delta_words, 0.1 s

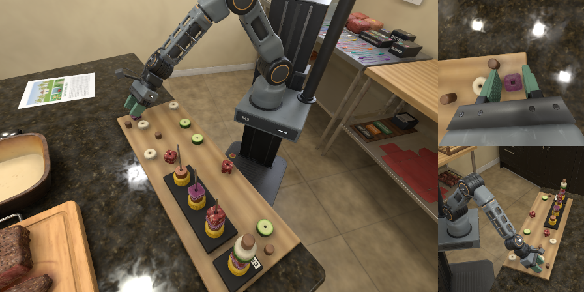R -296 497 628, -57 70 -43, -62 -1 79, 41. Base. Camera 552, 4 74 68, 100 -5 0

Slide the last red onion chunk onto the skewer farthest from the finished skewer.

R down 15 close 3 B500500500
